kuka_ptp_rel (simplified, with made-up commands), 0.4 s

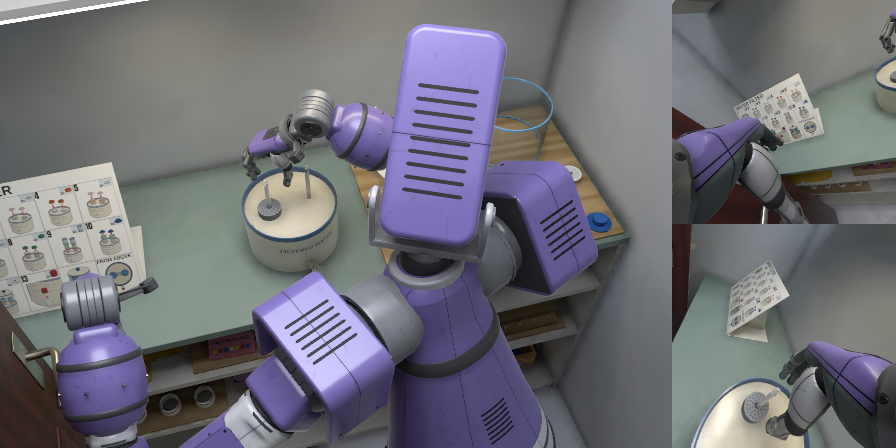R joints 68 22 -41 97 42 -85 15, 551 -48 236, 0 0 -100, 86 52 0, 56, tips 15 11 125, 24 82 126, 6 82 126, -10 40 66. L joints 21 60 24 127 63 -95 21, 392 376 312, 0 0 -100, -100 0 0, 96, tips 15 12 123, 21 -106 124, 4 -106 125, -13 -107 122. Torso joints 498. Base. Camera -337 417 1307, 51 -36 -78, -61 -80 -3

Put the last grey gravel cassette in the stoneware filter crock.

R: PTP_REL {A1 -6.21, A2 13.01, A3 6.93, A4 16.53, A5 0.69, A6 -7.33, A7 12.43}
R: GRIP(56.3)
L: PTP_REL {A1 0.05, A2 0.02, A3 0.10, A4 -0.13, A5 0.08, A6 0.01, A7 -0.12}
